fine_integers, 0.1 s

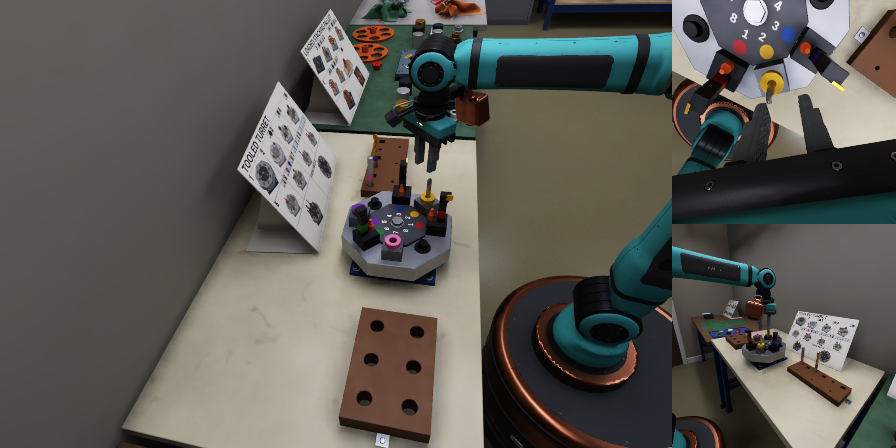R 543 -69 1018, 0 0 -100, 68 -73 0, 30. Camera 557 710 1573, 19 -70 -69, -98 -19 -7
54265,-6902,101805,-29226,-11501,10,2967

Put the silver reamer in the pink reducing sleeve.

59176,-11599,103335,-29223,-11484,56,2967
